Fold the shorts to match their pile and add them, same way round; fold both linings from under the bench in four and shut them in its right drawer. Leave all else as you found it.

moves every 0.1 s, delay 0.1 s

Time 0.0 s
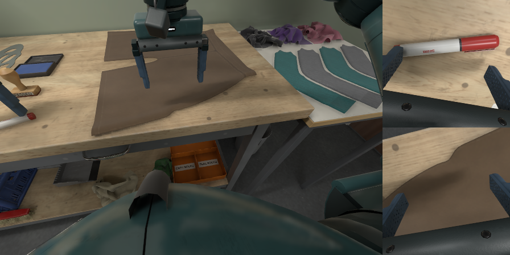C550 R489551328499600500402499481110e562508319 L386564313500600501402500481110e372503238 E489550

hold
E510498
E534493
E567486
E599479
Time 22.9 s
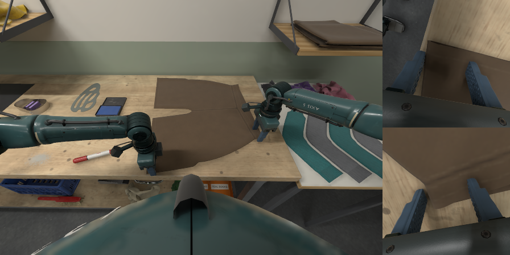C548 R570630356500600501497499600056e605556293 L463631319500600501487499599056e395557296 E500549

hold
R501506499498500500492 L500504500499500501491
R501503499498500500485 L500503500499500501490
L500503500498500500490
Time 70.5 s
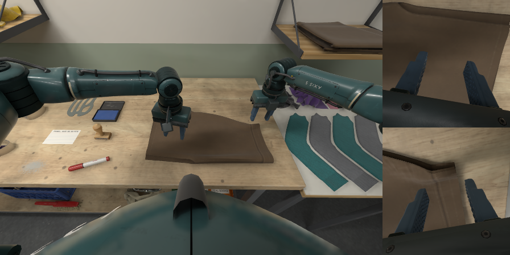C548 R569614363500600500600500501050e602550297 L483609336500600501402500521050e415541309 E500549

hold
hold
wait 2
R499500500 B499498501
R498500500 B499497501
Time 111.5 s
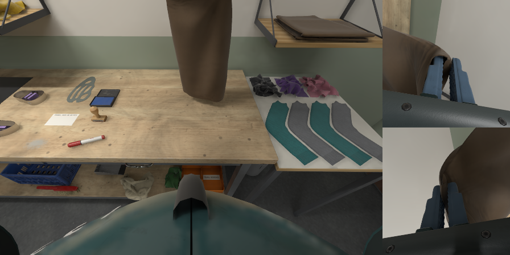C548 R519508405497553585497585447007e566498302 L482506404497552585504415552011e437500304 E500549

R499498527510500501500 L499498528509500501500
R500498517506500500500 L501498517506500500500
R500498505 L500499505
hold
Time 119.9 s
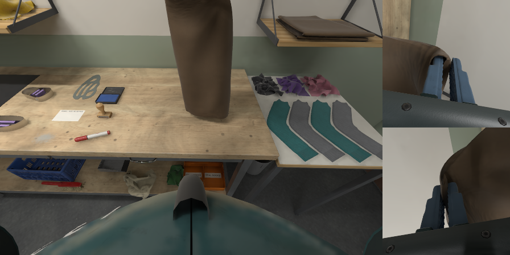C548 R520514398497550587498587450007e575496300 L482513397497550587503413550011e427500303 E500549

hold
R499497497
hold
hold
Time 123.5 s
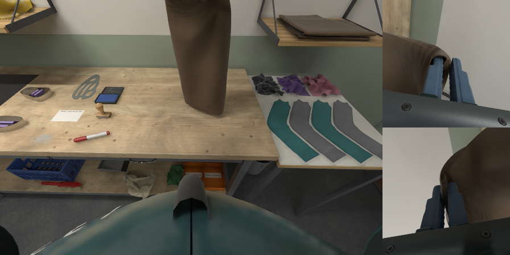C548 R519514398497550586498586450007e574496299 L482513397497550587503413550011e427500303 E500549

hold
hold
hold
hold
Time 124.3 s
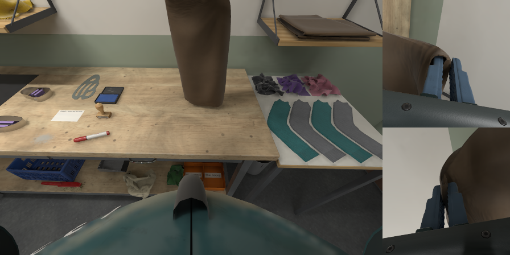C548 R519514398497550586498586450007e574496299 L482513397497550587503413550011e427500303 E500549

R500500491498500500500 L500501491497500500500
R501502483495500499500 L500503483495500499500
R501502479494500499500 L500503479494500499500
R500502479494501499500 L500503479494500499500
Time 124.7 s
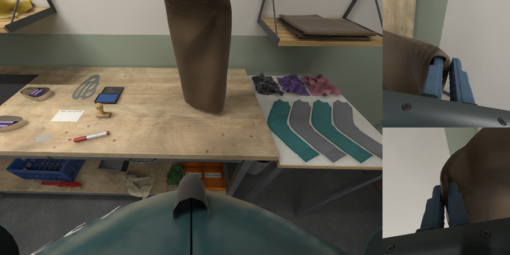C548 R520515393498554584498584446007e576495298 L482514393498554584502416554011e425499302 E500549

R501502479494501499500 L500503480494500499500
R501503479494500499500 L500504480493500499500
R501504479493500499500 L500505479493500499500
R500504478492500499500 L500506478492500499500
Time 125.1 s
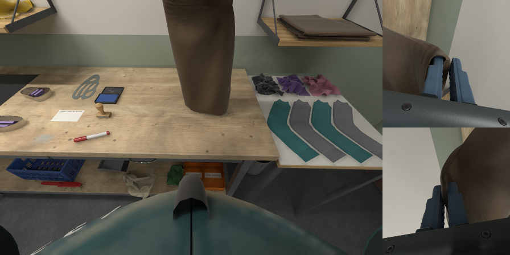C548 R520516384499562579499579438007e579493295 L482515384499562579501421562011e421498300 E500549

R500505477492500499500 L499507477492500500500e495495495
R500506477493500499500 L500507477492500500500e495495495
R500506477493500499500 L500507477492500499500e495497497
R500506477492500500500 L500507477492499499500
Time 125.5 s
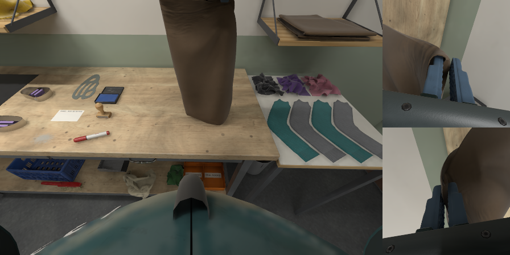C548 R520519374499570571500571430007e581492294 L482518374500571571501429571011e419497298 E500549

R500509478491500500500 L500510478492499500500
R501513479491500500500 L500514479491500500500
R501515479490500500500e503499497 L499516479490500500500
R500515479490501500500 L499515479490500500500
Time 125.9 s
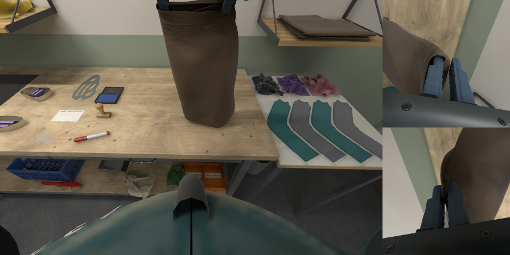C548 R520523366499578563500563422007e583492293 L482523366500578563500437578011e417497298 E500549

R500515479491500499500 L500515479491500500500
R501515479491500500500 L500515479491500500500
R501517480491500500500 L500517481491500500500e497501500
R500519482491500500500 L500519482491500500500
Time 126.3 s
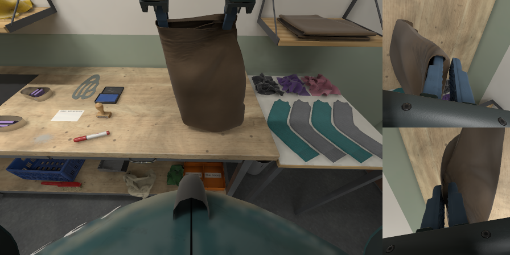C548 R520530356499586550500550414007e585492292 L482530355500587550500450587011e415499298 E500549

R500520483491500500500 L499520483491500500500
R500519483491500500500 L499519483491500500500
R500518482491500500500 L500519483491500500500
R501519482491500500500 L500519483491500500500
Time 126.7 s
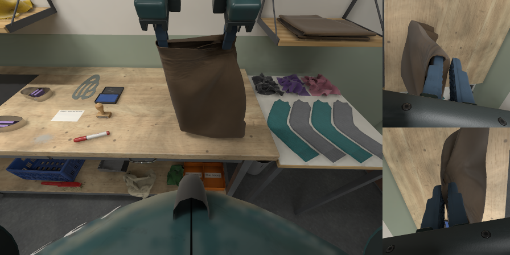C548 R520539348500592538500538408007e586495293 L482539348500593538500462593011e414502299 E500549

R501519483491500500500 L500519482491500500500
R500519483491500500500 L500519483492500500500
R500519485493500500500 L499520486493500500500
R500520488494500500500 L499521488494500500500
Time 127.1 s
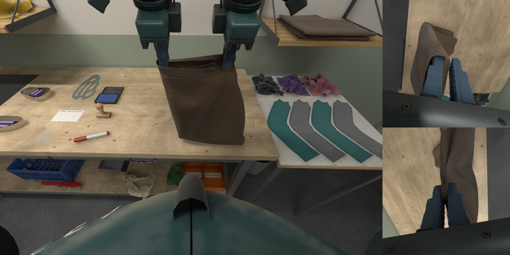C548 R520547341499597526501526403007e588498295 L482547341500596526500474596010e412505301 E500549

R501520490495500499500 L500520489495500501500e498505502
R501520490495500499500 L500520490496500501500e499505502
R500520489495500500500 L500520490496500500500e498507502
R500521489495500500500 L499521490495500500500
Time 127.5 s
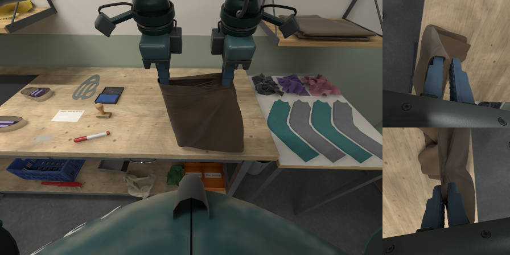C548 R520556336500598519501519402007e588501297 L482556336500598519500481598010e411508302 E500549

R500520490496500500500 L500521490495500500500
R501520490496500500500 L500520490495500500500
R501520489495500500500 L500520489496500500500
R500518490495500500500 L499519490496500500500
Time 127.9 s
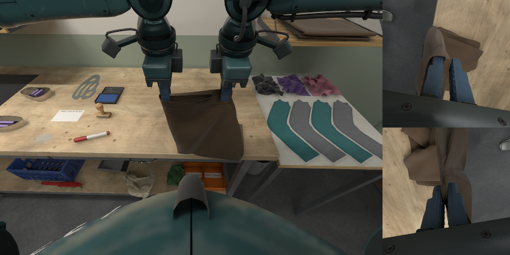C548 R520565332500599513501513401007e589505298 L482565331500599512500488599010e411513303 E500549

R500512493 L499512494
hold
hold
hold
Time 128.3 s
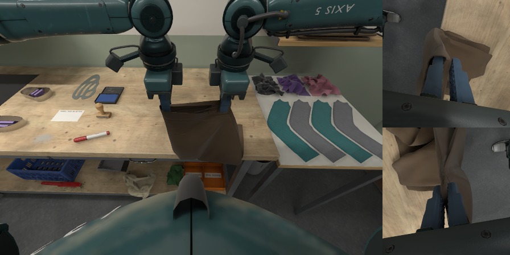C548 R520570329500600509501509400007e589506299 L482570329500600509500491600010e410514304 E500549

hold
hold
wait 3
R500497501 L500498501
R500486504502500501500 L500486504502500501500
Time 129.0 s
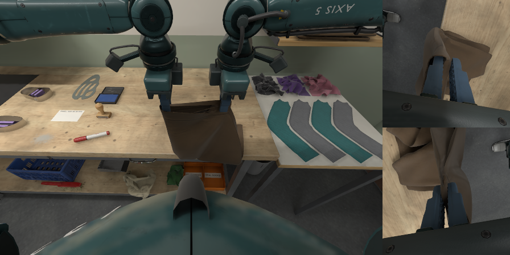C548 R520569329500600509501509400007e589506299 L482569329500600509500491600010e410514304 E500549

R500475508504500501500 L500473507503500501500
R500469509504501501500e500486492 L500467508504500501500e505482495
R500468509504500501500e499486492 L500467509505500502500e506481495
R500468509505500502500e500488493 L500467509505500502500e506483495
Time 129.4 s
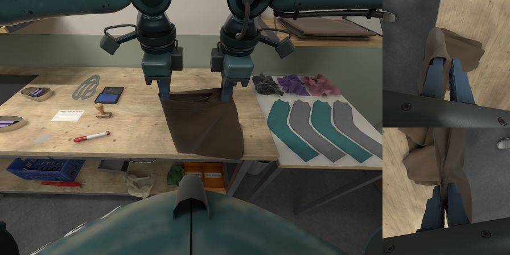C548 R520559333498599514500514401007e589501296 L482558332499599514500486599010e412508302 E500549

R500469509505500502500 L501467509505500501500e506484495
R500469510504500501500 L500467509505500501500
R499468510504500501500 L500467509505500502500
R499468509505500501500 L500467510504500502500
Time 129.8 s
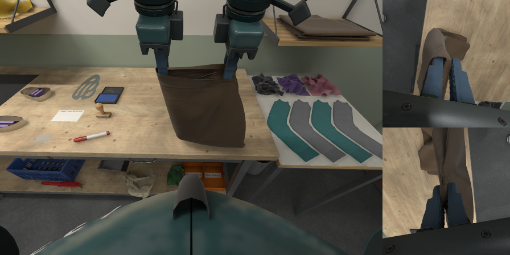C548 R520545337496598521500521402007e589497293 L482544336497598521501479598010e415501300 E500549

R500471508505500501500 L501469509504500501500
R500482505 L500481505503500501500
L500494501
hold
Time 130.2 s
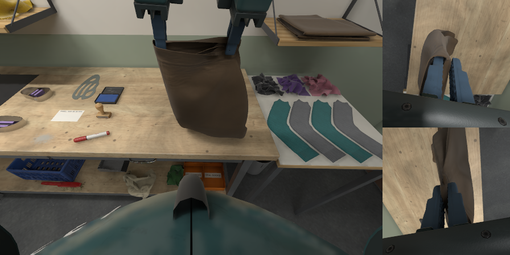C548 R520535339495597526500526403007e588494292 L482533339495597526501474597010e418498299 E500549

R500500500
L500500500
hold
R500500500 L499500501
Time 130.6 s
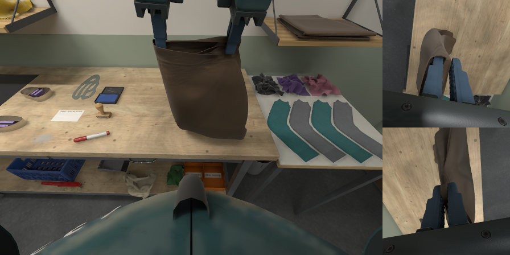C548 R520536339495597526500526403007e588494292 L482533339495596526501474597010e418498299 E500549

R500500501 L499501501
hold
hold
hold
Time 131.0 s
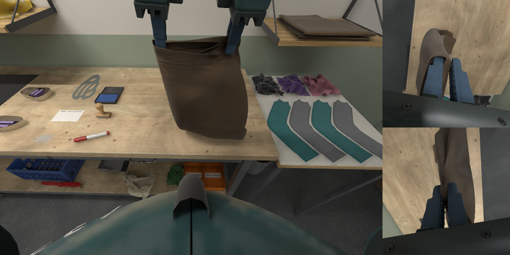C548 R520536340495597526500526403007e588494292 L482534340495597526501474597010e417498299 E500549

hold
B507500500
B520500500
B535500500
B547500500
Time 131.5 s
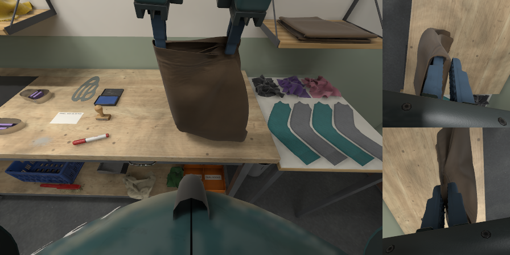C548 R520535340495596526500526403007e588494293 L482533340495596526501474597010e417498300 E500549

B554500500
B555500500
B551500500
B542500500
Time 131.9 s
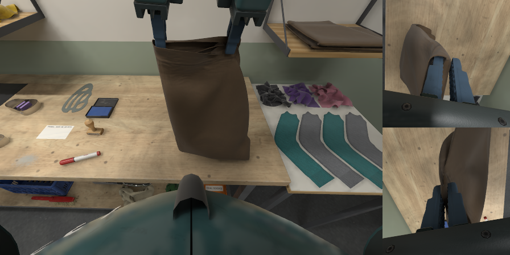C549 R520536340495597525500525403007e588494292 L482534340495597525501475597010e417498298 E500549

R500499498 L500499499 B529500500
B513500500
hold
hold
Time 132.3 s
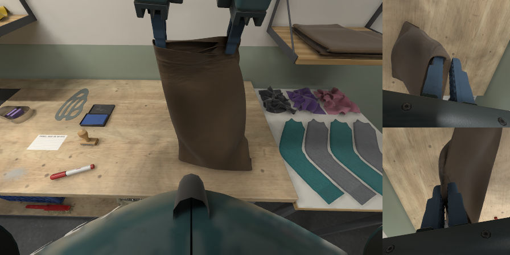C549 R520536340495597525500525403007e588494292 L482534340495597525501475597010e418498299 E500549

hold
hold
hold
hold
